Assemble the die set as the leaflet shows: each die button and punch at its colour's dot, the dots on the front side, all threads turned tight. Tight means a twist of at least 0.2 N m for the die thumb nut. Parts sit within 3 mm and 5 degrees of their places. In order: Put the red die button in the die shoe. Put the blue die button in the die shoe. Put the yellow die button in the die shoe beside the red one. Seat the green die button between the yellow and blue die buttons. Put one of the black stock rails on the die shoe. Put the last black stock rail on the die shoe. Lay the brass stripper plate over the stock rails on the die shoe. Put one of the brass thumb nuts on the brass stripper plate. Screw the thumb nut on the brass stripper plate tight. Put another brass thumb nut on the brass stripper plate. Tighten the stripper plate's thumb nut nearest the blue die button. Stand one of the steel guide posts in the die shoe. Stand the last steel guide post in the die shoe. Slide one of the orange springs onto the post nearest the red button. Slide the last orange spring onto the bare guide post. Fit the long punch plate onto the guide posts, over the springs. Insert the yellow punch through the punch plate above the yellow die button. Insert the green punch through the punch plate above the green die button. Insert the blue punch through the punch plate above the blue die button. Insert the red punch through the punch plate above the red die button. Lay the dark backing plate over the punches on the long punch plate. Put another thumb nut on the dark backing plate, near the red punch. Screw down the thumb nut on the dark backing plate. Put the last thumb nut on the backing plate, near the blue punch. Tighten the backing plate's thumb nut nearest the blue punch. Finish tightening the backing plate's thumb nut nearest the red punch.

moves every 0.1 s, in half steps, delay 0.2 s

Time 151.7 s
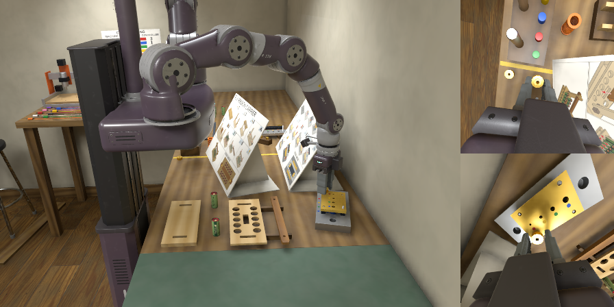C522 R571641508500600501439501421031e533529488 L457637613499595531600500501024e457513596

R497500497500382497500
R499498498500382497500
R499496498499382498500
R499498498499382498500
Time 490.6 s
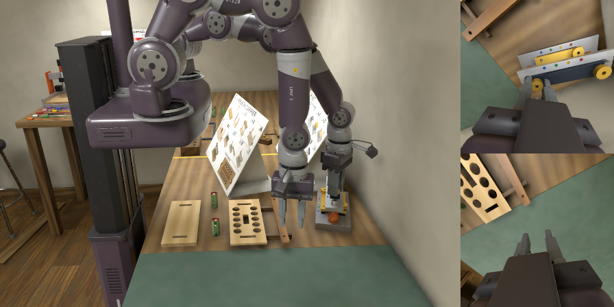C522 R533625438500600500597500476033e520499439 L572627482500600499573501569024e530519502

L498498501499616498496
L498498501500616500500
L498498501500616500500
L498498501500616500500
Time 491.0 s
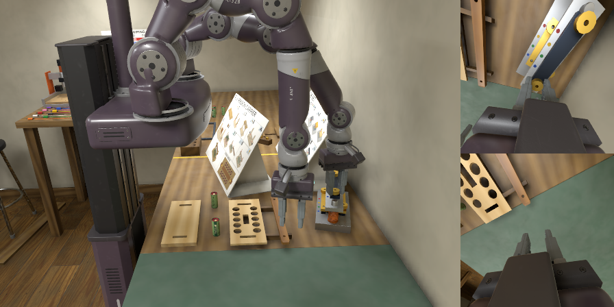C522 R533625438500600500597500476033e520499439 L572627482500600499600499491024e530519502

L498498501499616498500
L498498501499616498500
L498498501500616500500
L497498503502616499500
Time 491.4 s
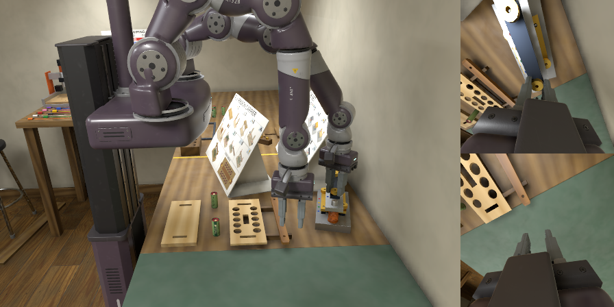C522 R533625438500600500597500476033e520499439 L572627482500600499558499419024e530519502

L497498503500616497500
L497498503500614500500
L497498503500616500500
L498498501502616499500
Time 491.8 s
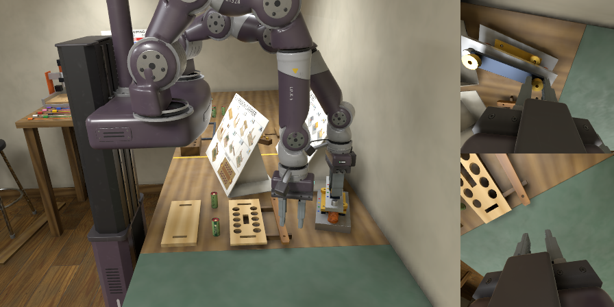C522 R533625438500600500597500476033e520499438 L572627482500600499477499403024e530519502

L498498501500616497500
L498498501499616498500
L498498501500610500500
L498498501502584499500
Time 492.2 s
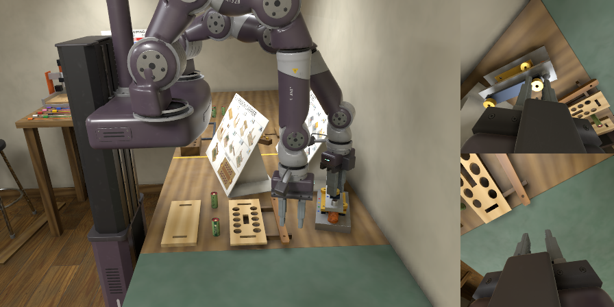C522 R533625438500600500597500476033e520499439 L572627482500600499411500455024e530519502

L498498501500556497500
L498498501499542498500
L498498501500538500500
L498498501500538500500
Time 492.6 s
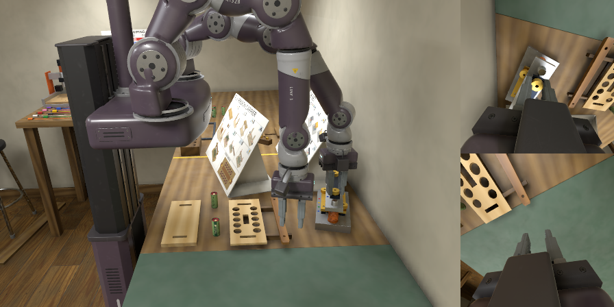C522 R533625438500600500597500476033e520499439 L572627482500600499400500503024e530519502

L498498501500544500500
L498498501499568498500
L498498501500598497500
L498498501500614497500
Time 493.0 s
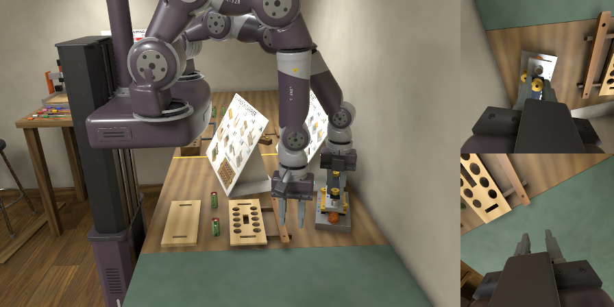C522 R533625438500600500597500476033e520499439 L572627482500600499408500539024e530519502

L498498501499616498500
L498498501500616500500
L498498501499608498510
L498498501499568498507
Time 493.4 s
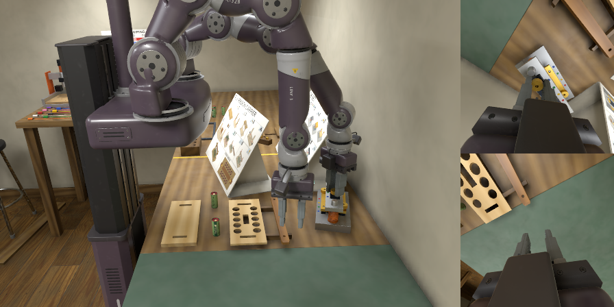C522 R533625438500600500597500476033e520499439 L572628482500600499459501591024e529519502

L498498501499526498500
hold
hold
hold
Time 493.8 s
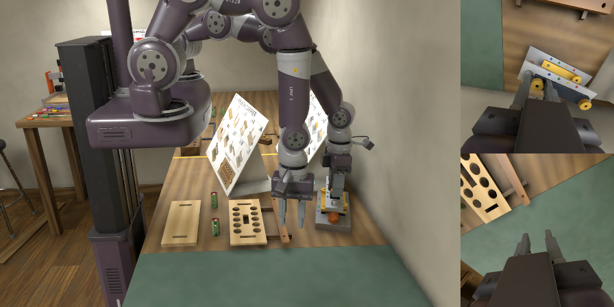C522 R533625438500600500597500476033e520499438 L572628482500600499499501600031e529519502

L497498503500492500500
L497498503500452500500
L498498501501410502500
L498498501501390502500
L498498501500386500500
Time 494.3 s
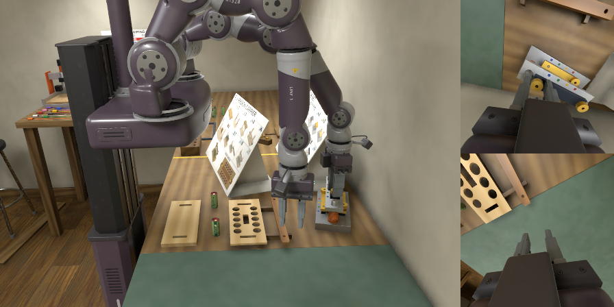C522 R533625438500600500597500476033e520499438 L572628482500600499475501597031e530519502

L498498501500386500500
L498498501500386500500
L497498503500386500500
L496498501498394501500
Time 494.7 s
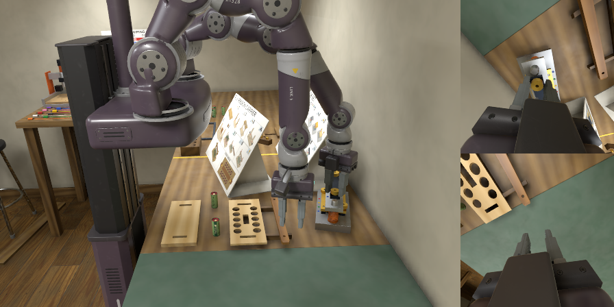C522 R533625438500600500597500476033e520499438 L572628482501600499417501555031e529519502

L498498501498434501500
L498498501500476500500
hold
hold
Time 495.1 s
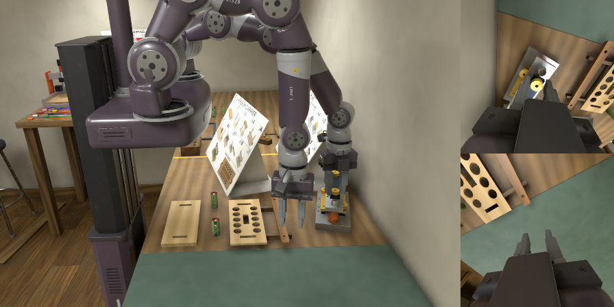C522 R533625438500600500597500476033e520499438 L572628482501600499401500488031e529519502

L498498501500548500490
L498498501500596500500
L497498503500614500500
L498498501499610498500
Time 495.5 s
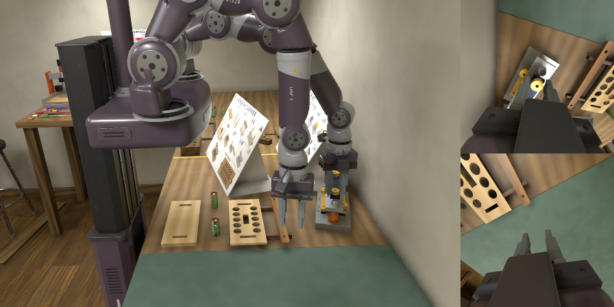C522 R533625438500600500597500476033e520499438 L572628482500600499401500510024e529519502

L498500501500584497500
L498500501500556497500
L498498501500542500500
L498498501500490500495
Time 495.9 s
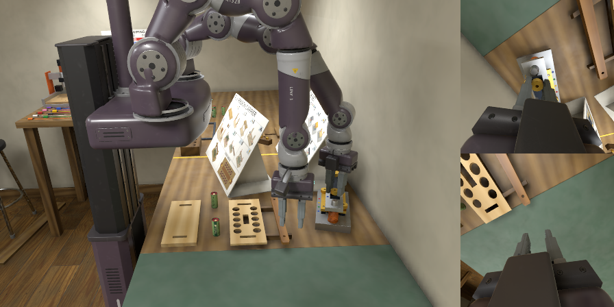C522 R533625438500600500597500476033e520499439 L572628482501600499431501572024e529519502

hold
hold
hold
hold
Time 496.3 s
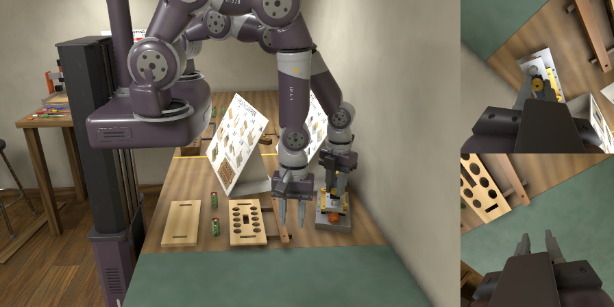C522 R533625438500600500597500476033e520499439 L572628482501600499430501572024e529519502

L497498500500500500490
hold
L497498500500504500500
L497498500500520500500
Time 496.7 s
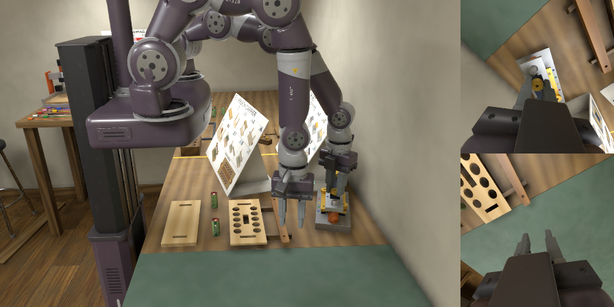C522 R533625438500600500597500476033e520499439 L572628482501600499430501572024e529519502

L498498501500536500500
L498498501500542500500
L498498501500540500500
L498498501499530498500
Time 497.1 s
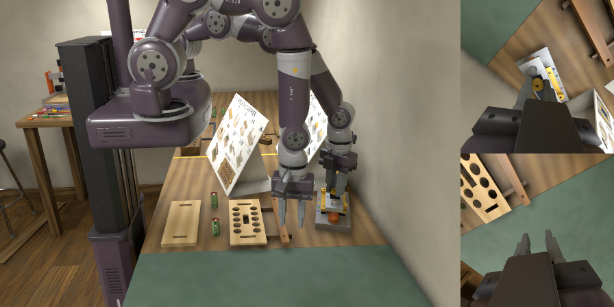C522 R533625438500600500597500476033e520499439 L572628482501600499441501580024e529519502

L498498501499520498500
L498498501500516500500
L498498501500516500500
L497498500500516500500
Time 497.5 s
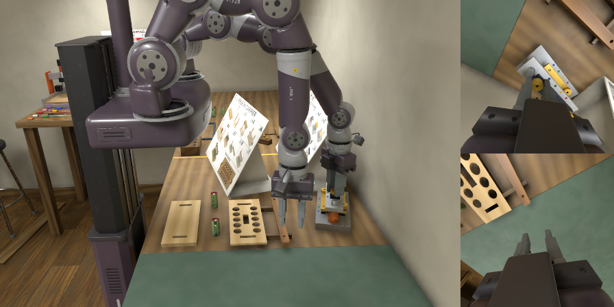C522 R533625438500600500597500476033e520499438 L572628482501600499461501592024e529519502

L497498500499516498500
L497498500499516498500
L498498501500514500500
L498498501500514500500
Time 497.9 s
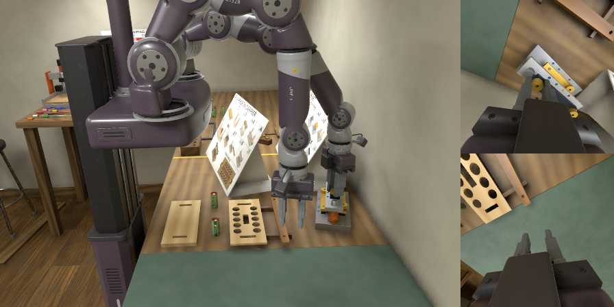C522 R533625438500600500597500476033e520499439 L572628482501600499471501596024e529519502

L498498501500516500500
L498498501499516498500
L498498501499518498500
L498498501500526500500
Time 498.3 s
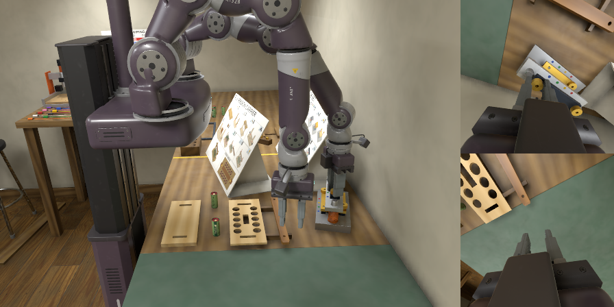C522 R533625438500600500597500476033e520499438 L572628482500600499481501598024e529519502

L497498503500532500500
L496498501500524500500
hold
hold
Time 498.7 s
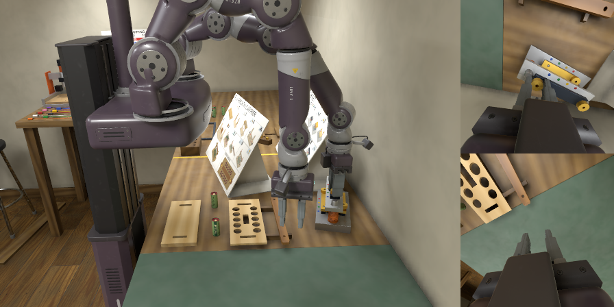C522 R533625438500600500597500476033e520499438 L572628482501600499500501600024e529519502

L498498501500500500510
L498498501500500500508
hold
hold
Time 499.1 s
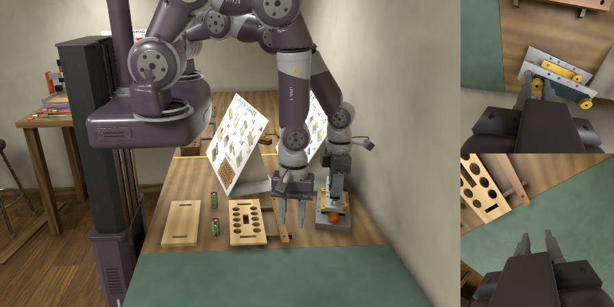C522 R533625438500600500597500476033e520499438 L572628482501600500502500600034e529519502

L497498503500488500500
L497498503500446500500
L498498501500404500500
L498498501498386501500
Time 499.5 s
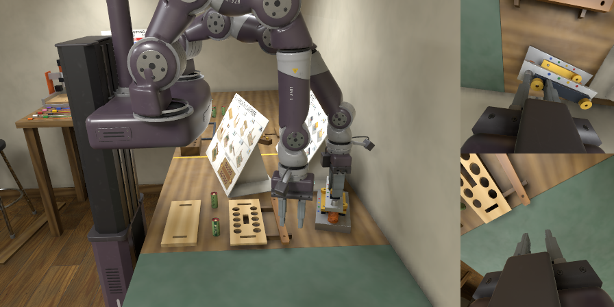C522 R533625438500600500597500476033e520499438 L572628482501600500494500600032e529519502

L498498501498382501500
L498498501500384500500
L498498501500384500500
L496498501500384500500
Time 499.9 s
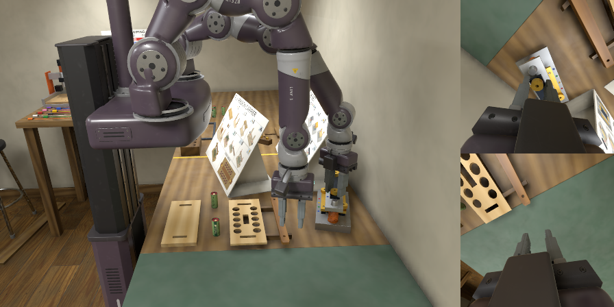C522 R533625438500600500597500476033e520499438 L572628482500600499422501562032e529519502

L497498503500382500500
L498498501498384501500
L498498501498384501500
L498498501498384501500
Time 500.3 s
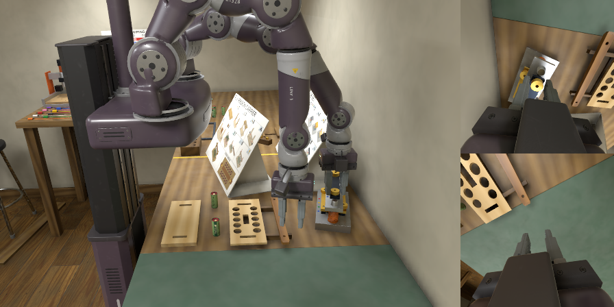C522 R533625438500600500597500476033e520499438 L572628482501600499402501480032e529519502

L497498503500382500500
L497498503501382502500
L497498500498382501500
L497498500498384501500
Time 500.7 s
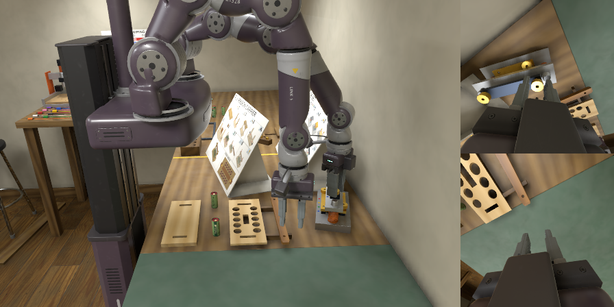C522 R533625438500600500597500476033e520499438 L572628482501600499453500412032e529519502

L498498501498394501500
L498498501500436500500
L497498503500478500500
L497498503
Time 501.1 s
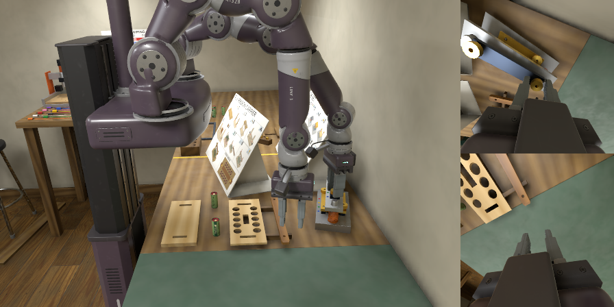C522 R533625438500600500597500476033e520499438 L572628482500600499529499404032e529519502

hold
L498498501500512500489
L498498501499552498500
L498498501500594497500
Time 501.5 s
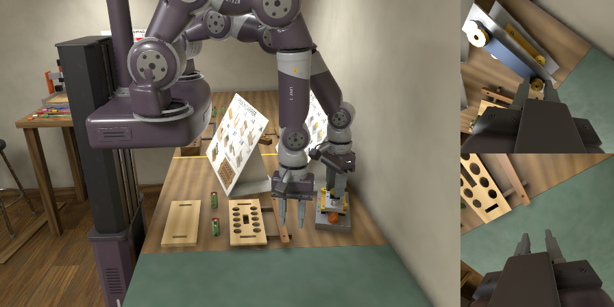C522 R533625438500600500597500476033e520499438 L572628482500600499532499405032e529519502

L498498501502614499500
L498498501500610500500
L497498503500582500500
L498498501500492500500
